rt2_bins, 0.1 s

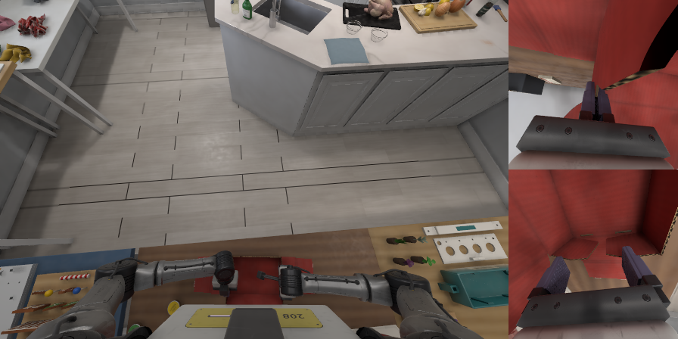R 38 -123 97, -21 0 -98, 98 -2 -21, 86. L 1 115 74, -65 2 -76, -3 -100 0, 2. Base. Head 0 69. Camera 216 0 924, 36 0 -93, 0 -100 0

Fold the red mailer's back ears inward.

0 127 128 127 128 119 127 21 129 128 127 126 130 129 255 128 128 128 128 128
